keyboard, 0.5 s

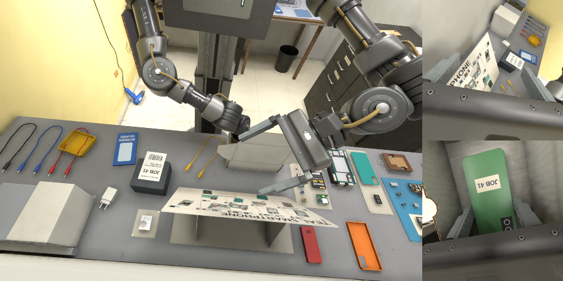R 208 711 414, 38 92 -2, -6 0 -100, 70. L 113 340 177, -80 57 -18, -26 -7 96, 110. Base. Camera 1584, 6 83 55, 100 -7 0

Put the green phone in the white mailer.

R> f4 z15
